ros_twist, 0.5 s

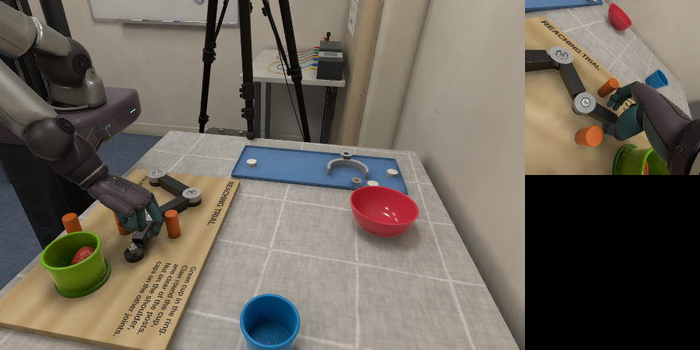R 332 -243 55, 1 0 -100, 100 6 1, 31, tips 15 23 124, 24 70 125, 6 70 125, -10 40 63, -21 39 58. Base. Camera 664 -700 498, -14 84 -52, 98 17 1

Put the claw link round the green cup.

twist: {linear: {x: 0.108, y: 0.117, z: 0.122}, angular: {x: 0.01, y: -0.01, z: 0.11}}
gripper: {position: 0.031}
thumb: {thumb_x: 0.000, thumb_y: 0.000, thumb_z: 0.000}
index: {index_x: 0.000, index_y: 0.000, index_z: 0.000}
middle: {middle_x: 0.000, middle_y: 0.000, middle_z: 0.000}
ring: {ring_x: 0.000, ring_y: 0.000, ring_z: 0.004}
little: {little_x: -0.001, little_y: 0.000, little_z: 0.002}
cmd_vel: {linear: {x: 0.000, y: 0.000}, angular: {z: 0.000}}
